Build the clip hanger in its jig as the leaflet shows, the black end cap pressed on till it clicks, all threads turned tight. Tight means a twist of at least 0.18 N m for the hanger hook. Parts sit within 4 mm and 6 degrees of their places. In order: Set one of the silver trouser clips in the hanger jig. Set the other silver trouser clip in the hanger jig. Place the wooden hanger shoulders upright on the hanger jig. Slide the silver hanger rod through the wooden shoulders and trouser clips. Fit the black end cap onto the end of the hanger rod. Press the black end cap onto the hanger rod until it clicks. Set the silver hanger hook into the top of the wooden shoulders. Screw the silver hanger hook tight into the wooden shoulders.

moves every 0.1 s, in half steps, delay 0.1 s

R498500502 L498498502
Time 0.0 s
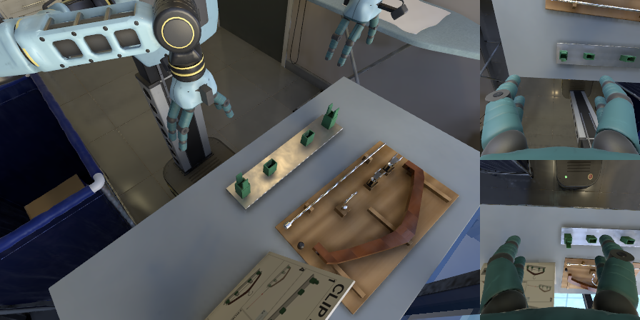C556 R474602345500600500573500569112t519434631i519566631m481566631r481434631e398552338 L568598406500600500427500431112t519566631i519434631m481434631r481566631e553554481

B500501497
B502503489
B503506478
B505508467
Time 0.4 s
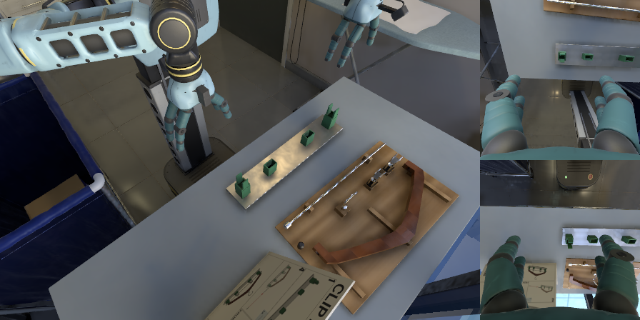C556 R472602345500600500574500567112t519434631i519566631m481566631r481434631e397552339 L567598403500600500426500433112t519566631i519434631m481434631r481566631e554554479

B506511457
B508513448
B509515440
B510516434
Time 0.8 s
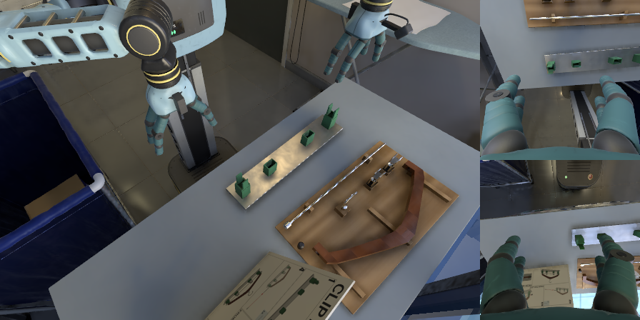C556 R461602341500600500584500554112t519434631i519566631m481566631r481434631e384552348 L564598383500600500416500446112t519566631i519434631m481434631r481566631e563554459

B511518429
B512519425
B512519422
L500500502 B512519422
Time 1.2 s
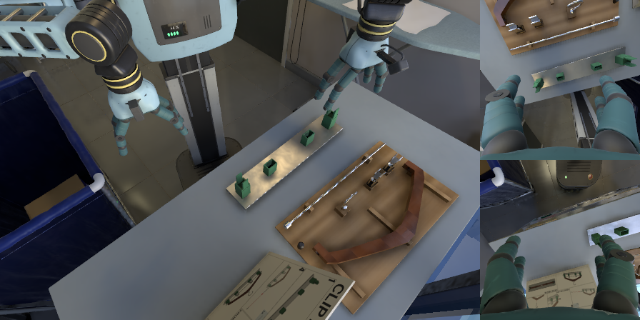C556 R446602339500600500593500536112t519434631i519566631m481566631r481434631e374552359 L555598360500600500407500464112t519566631i519434631m481434631r481566631e569554438

B512519423
B512518425
B511517430
B510516436
